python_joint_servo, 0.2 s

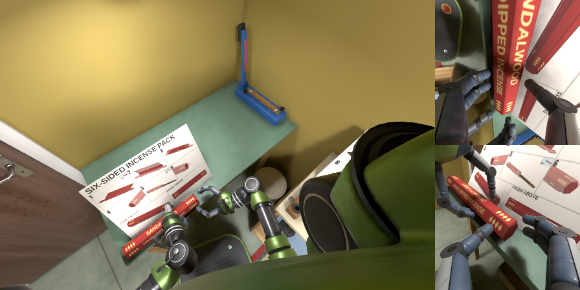R joints 8 -25 105 64 -103 -21, 350 -33 874, 49 83 -27, 86 -42 28, 50, tips 0 -34 145, 12 33 146, -12 33 146. L joints -67 -34 123 -67 -77 -83, 329 75 866, 46 -6 -88, 86 29 43, 58, tips 0 38 145, 12 -37 147, -12 -37 147. Torso joints 668. Base. Head -20 57. Camera 130 -24 1661, 49 -19 -85, -34 -94 1
right.servo_j([0.134, -0.440, 1.832, 1.109, -1.793, -0.370])
right.gripper.move(0.050)
right.move_thumb(0.000, -0.034, 0.145)
right.move_index(0.012, 0.033, 0.146)
right.move_middle(-0.012, 0.033, 0.146)
left.servo_j([-1.176, -0.586, 2.142, -1.170, -1.341, -1.441])
left.gripper.move(0.058)
left.move_thumb(0.000, 0.038, 0.145)
left.move_index(0.012, -0.037, 0.147)
left.move_middle(-0.012, -0.037, 0.147)
torso.move(0.668)
base.move(0.000, 0.000, 0.000)
head.move(-0.351, 0.999)

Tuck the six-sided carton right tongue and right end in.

right.servo_j([0.156, -0.458, 1.914, 1.097, -1.805, -0.327])
left.servo_j([-1.238, -0.609, 2.215, -1.166, -1.418, -1.464])
left.move_index(0.012, -0.036, 0.147)
head.move(-0.352, 0.999)
